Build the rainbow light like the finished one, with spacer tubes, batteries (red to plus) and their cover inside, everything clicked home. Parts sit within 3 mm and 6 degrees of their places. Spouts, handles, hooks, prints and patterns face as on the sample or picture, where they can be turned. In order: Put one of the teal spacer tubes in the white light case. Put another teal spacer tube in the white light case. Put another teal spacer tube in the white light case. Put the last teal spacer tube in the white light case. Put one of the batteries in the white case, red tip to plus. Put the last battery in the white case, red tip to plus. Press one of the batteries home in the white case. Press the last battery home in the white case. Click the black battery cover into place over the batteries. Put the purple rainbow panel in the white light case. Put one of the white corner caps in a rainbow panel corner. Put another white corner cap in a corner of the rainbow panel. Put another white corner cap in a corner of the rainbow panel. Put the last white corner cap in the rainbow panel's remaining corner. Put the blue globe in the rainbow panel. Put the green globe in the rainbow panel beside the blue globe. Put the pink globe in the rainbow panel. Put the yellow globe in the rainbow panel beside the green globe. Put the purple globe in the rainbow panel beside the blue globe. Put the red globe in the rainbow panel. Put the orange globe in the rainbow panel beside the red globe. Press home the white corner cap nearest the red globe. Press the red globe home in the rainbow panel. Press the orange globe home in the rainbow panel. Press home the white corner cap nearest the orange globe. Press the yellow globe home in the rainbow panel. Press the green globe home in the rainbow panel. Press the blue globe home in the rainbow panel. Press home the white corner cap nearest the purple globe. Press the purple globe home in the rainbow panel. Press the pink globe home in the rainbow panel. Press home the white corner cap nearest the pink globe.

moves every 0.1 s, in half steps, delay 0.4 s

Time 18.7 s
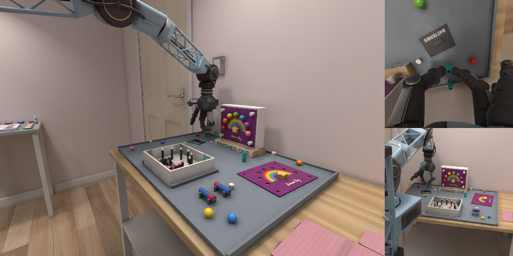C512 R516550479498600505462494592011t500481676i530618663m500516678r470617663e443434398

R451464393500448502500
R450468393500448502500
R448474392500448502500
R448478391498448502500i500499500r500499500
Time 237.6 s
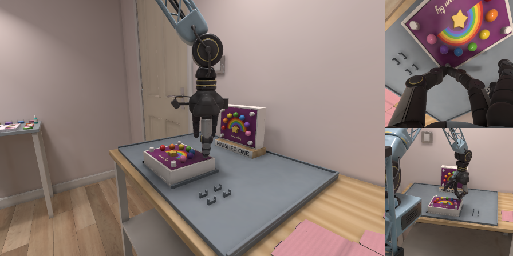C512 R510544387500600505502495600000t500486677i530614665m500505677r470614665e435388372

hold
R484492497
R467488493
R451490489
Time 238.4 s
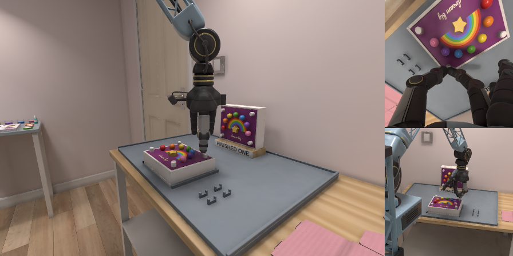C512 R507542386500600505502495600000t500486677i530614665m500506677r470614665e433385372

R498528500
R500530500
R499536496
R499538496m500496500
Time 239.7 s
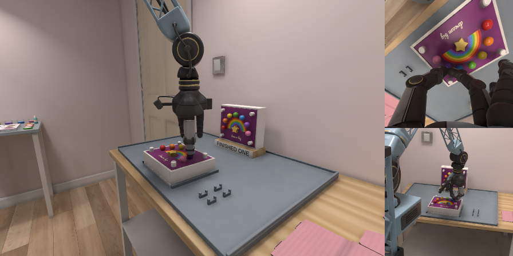C512 R498545385501600506502494600000t500486676i530614665m500506675r470614665e432383371

R479490473
R478496471
R480504477
R486512487
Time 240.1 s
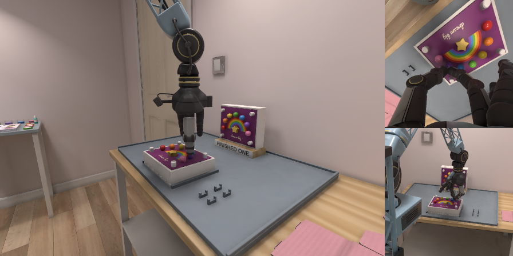C512 R498542383500600505502495600000t500486677i530614665m500506678r470614665e431380370

R495522495e509512504
R498526498e513518507
R500530500m500496499e515520505
R500536498e518524502
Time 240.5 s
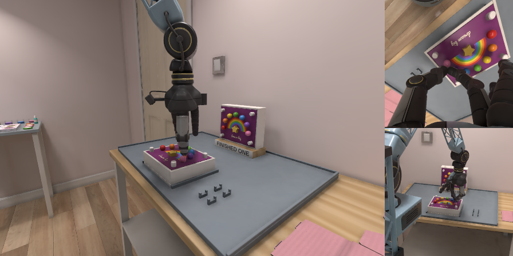C512 R493542378501600505502495600000t500486677i530614665m500506678r470614665e430377366

R499538496e520526504
R499540494m500498501
R499540494
R499538494
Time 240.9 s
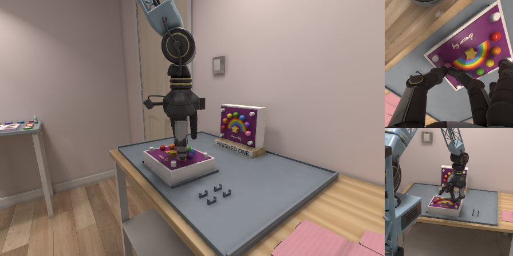C512 R493544378501600506502494600000t500486677i530614665m500505676r470614665e431379367

R499526494
R499512494
R499498496
R499486494
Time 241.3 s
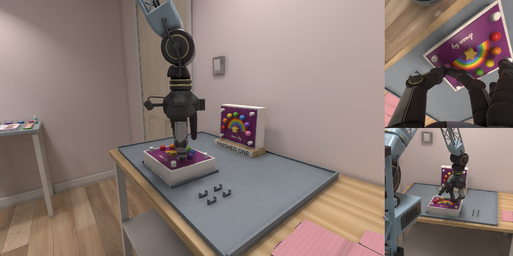C512 R493545378501600506502494600000t500486676i530614665m500505674r470614665e431379367

R492482488
R484482478m500497499
R476490468
R475496466
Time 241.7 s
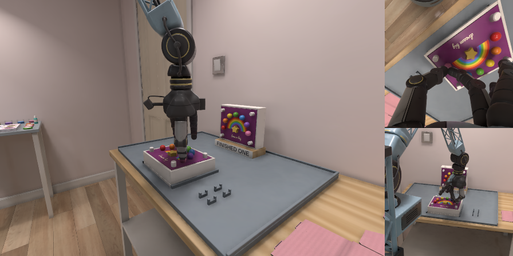C512 R493544378500600506503494600000t500486676i530614665m500507677r470614665e430378367

R479504473
R487512483
R495524493
R498530498
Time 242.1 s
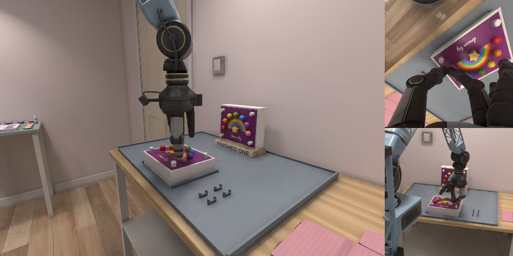C512 R490541373500600505502495600000t500486677i530614665m500506677r470614665e429375364

R498536500
R498538498
R498540498m500497501
R499542496
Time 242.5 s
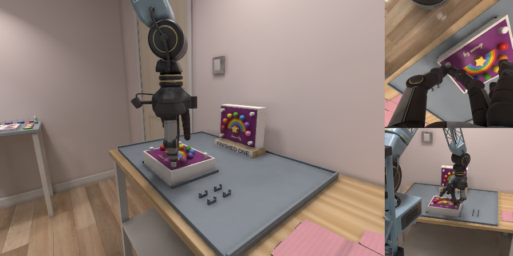C512 R487543370500600505502495600000t500486677i530614665m500506677r470614665e429375362

hold
R499538496m500498503e514524509
R499524496
R499508496
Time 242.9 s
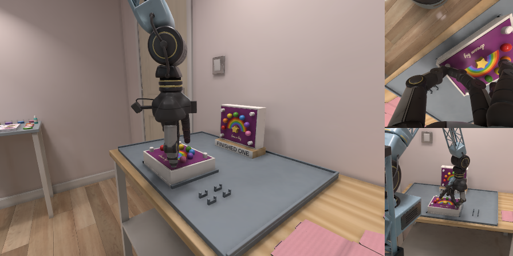C512 R487546370501600506502494600000t500486676i530614665m500505674r470614665e431377361

R499494496
R498482498
R498482500
hold
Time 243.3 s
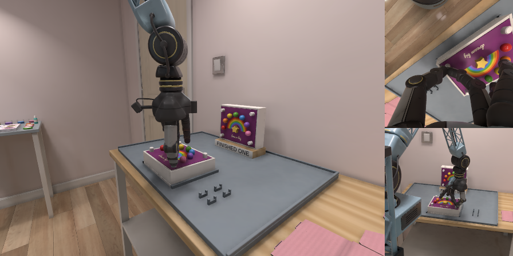C512 R487545370500600506502494600000t500486676i530614665m500505675r470614665e431376362

hold
hold
R500494500t500498501i500501499m500505502r500501500
R500484500t500468508i500505496m500536509r500505497
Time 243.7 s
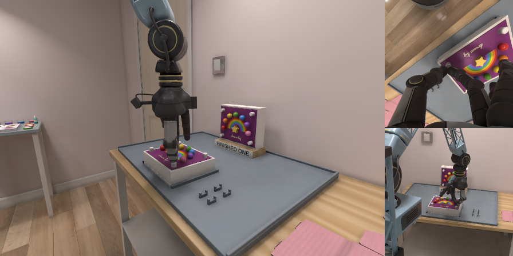C512 R487542370500600505502495600000t500486677i530614665m500506677r470614665e429374362

R500468500t500437504i500509493m500571504r500508493
R495454505t500428497i500509493m500575497r500508493
R478442516t500449492m500551492
R457438530t500471491
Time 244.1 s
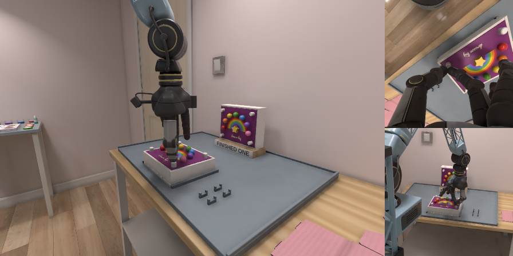C512 R487541370500600505502495600012t500479680i530616664m500515681r470617664e428373362

R433440543e427448523
R419446552
R412456557t500498499
R412464557
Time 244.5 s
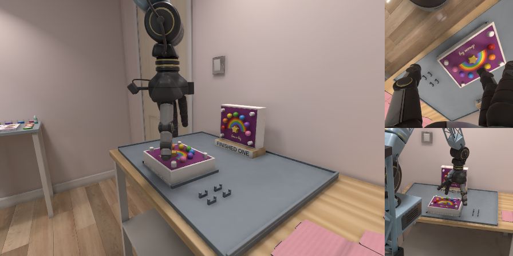C512 R483531373500600505502495600152t500412678i530625657m500588679r470624657e419365362

R422476551
R433486543
R450498532
R462506523
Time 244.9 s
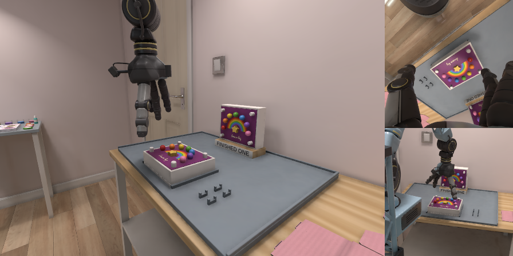C512 R466521383501600505502495600152t500407676i530625657m500590678r470624657e404355367

R479508514
R490508508
R498506502
hold
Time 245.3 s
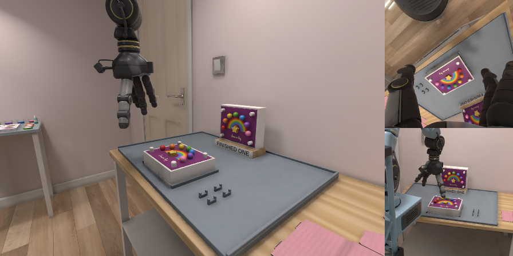C512 R455520390501600505502495600152t500407675i530625657m500590678r470625657e397352369

hold
hold
hold
hold
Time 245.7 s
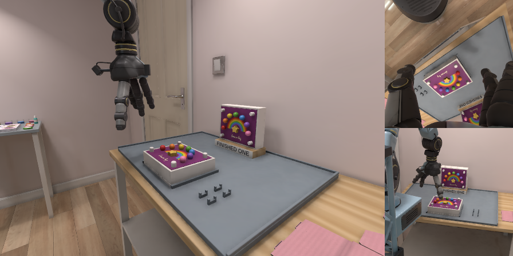C512 R453521391500600505502495600152t500407676i530625657m500590678r470625657e397353370

hold
hold
hold
hold
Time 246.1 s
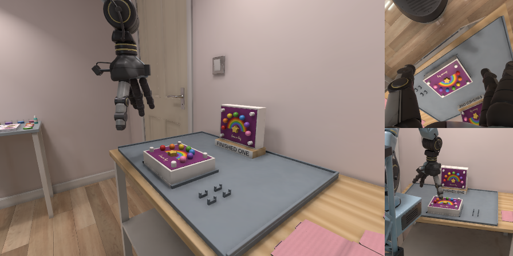C512 R453521391500600505502495600152t500407676i530625657m500590678r470625657e397353370

hold
hold
hold
hold
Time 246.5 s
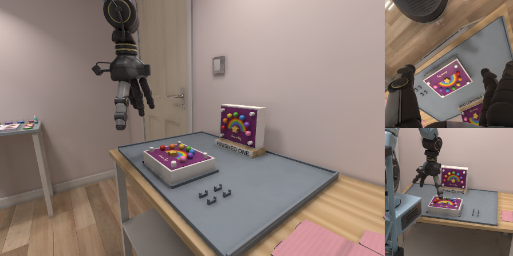C512 R453521391500600505502495600152t500407676i530625657m500590678r470625657e397353370

done
